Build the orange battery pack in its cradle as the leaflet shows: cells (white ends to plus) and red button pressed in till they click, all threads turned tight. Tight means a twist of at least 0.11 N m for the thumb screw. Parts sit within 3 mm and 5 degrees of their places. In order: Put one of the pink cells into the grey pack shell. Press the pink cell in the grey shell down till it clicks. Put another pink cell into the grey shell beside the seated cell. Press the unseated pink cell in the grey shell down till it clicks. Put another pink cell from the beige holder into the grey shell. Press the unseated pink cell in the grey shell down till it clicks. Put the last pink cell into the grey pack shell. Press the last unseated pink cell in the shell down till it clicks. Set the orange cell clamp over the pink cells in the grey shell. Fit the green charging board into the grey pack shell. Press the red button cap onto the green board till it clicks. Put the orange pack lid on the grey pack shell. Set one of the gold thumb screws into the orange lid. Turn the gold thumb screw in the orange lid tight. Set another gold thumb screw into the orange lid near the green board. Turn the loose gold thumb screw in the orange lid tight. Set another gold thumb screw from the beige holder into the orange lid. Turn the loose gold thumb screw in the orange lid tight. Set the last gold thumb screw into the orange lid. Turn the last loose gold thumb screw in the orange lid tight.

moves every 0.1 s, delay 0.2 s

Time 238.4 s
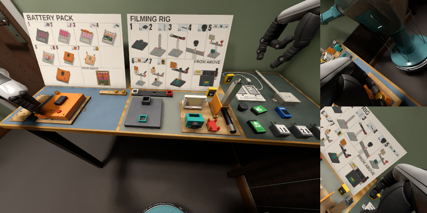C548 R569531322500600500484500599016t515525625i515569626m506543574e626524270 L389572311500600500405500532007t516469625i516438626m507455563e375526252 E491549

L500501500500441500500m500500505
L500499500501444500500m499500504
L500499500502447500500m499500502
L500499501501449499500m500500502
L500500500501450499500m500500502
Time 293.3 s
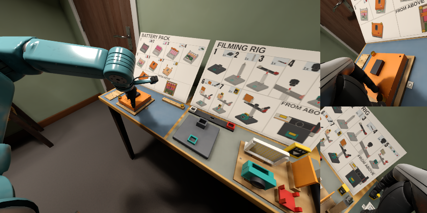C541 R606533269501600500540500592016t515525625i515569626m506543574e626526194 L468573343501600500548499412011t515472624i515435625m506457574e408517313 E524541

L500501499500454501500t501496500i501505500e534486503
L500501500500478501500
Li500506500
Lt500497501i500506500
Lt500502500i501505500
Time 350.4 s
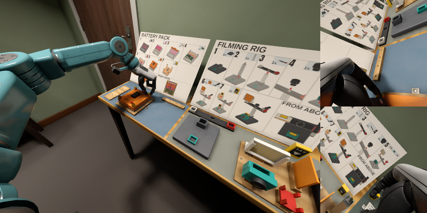C541 R606533269500600500540500592016t515525625i515569626m506543574e626526194 L484574364500600500400500492002t518466624i516442625m506455563e408530317 E524541

L501500499500517500500
L501500499500518500500
L501499499500518500500e517499507
L500499499500517500500t499472488
L500499499500511500500
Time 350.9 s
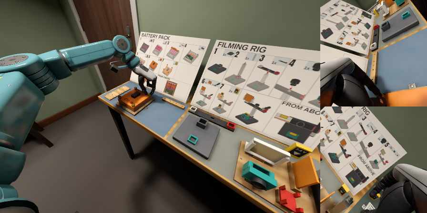C541 R606533269500600500540500592016t515525625i515569626m506543574e626526194 L484574364500600500401500514003t519466624i516442625m506455563e413531319 E524541

hold
Lt496472488
hold
hold
L501500499500507501500
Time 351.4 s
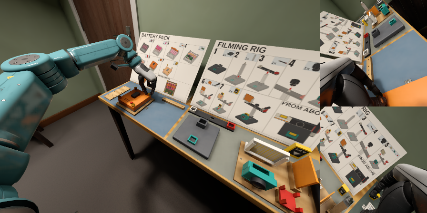C541 R606533269500600500540500592016t515525625i515569626m506543574e626526194 L484574364501600500404501529002t520466624i516442625m506455563e417531321 E524541

L501500499500514501500
L501500499499517500500
L500500498499516500500
L500499498500511500500t495473488
hold
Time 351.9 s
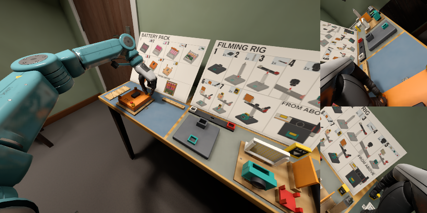C541 R606533269500600500540500592016t515525625i515569626m506543574e626526194 L484574364500600500409500541002t520466624i516442625m506455563e422532322 E524541

hold
Lt497479492i504521491
Lt498493498i501508498
Lt500501500i500499500
Lt500501500i500499500
Lt500501500i500498500
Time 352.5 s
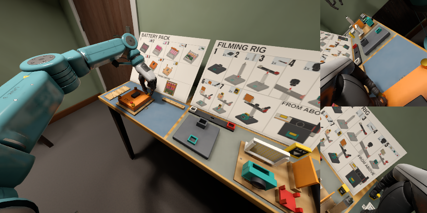C541 R606533269500600500540500592016t515525625i515569626m506543574e626526194 L484574364501600500414500552003t520466624i516442625m506455563e425532323 E524541

Lt500501500i500498500
Lt499504500i500495500m500500502
Lt497505500i500495500m500499504
Lt496503500i499495500m500501506
Lm500503506
